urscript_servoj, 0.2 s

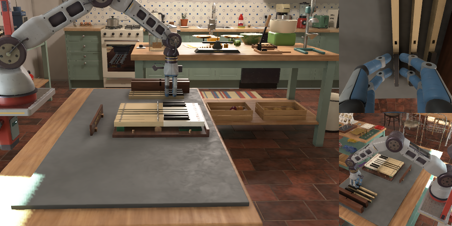R joints -18 53 74 0 53 -72, 932 215 862, -1 0 -100, 0 100 0, 16, tips 18 -16 147, 18 16 146, -18 16 147, -18 -16 146. Torso joints 409. Base. Camera 866 -1403 1286, 4 95 -31, 100 -4 1
servoj([-0.3179, 0.9317, 1.2912, 0.0024, 0.9281, -1.2576])
rq_move(223)
set_thumb([0.018, -0.016, 0.147])
set_index([0.018, 0.016, 0.146])
set_middle([-0.018, 0.016, 0.147])
set_ring([-0.018, -0.016, 0.146])
set_torso([0.409])
set_base([0.000, 0.000, 0.0000])

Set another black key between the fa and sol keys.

rq_move(237)
set_thumb([0.018, -0.011, 0.147])
set_index([0.018, 0.012, 0.146])
set_middle([-0.018, 0.010, 0.147])
set_ring([-0.018, -0.011, 0.146])
set_base([0.000, 0.000, 0.0001])
